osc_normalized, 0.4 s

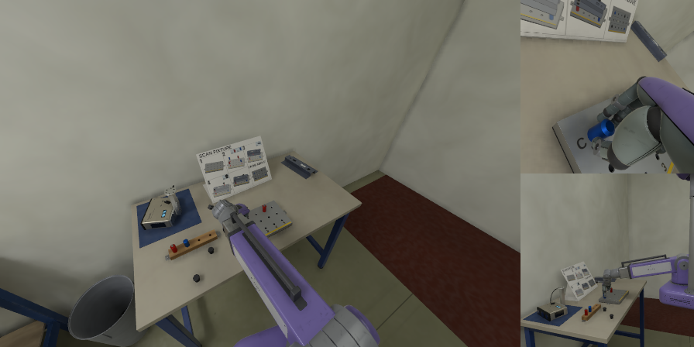R 638 84 52, 1 -1 -100, 68 -73 1, 19, tips 15 30 122, 24 65 123, 5 63 122, -8 28 65, -17 31 57. Base. Head -16 39. Camera 38 148 840, 74 -22 -63, -28 -96 0

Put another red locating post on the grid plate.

[-0.025, 0.114, 0.305, -0.001, 0.001, 0.028, 0.30, 0.000, -0.044, 0.000, 0.000, 0.042, 0.000, 0.006, 0.051, 0.000, 0.001, 0.013, 0.070, -0.010, 0.006, 0.040, 0.000, 0.000, 0.000, 0.000, 0.000]
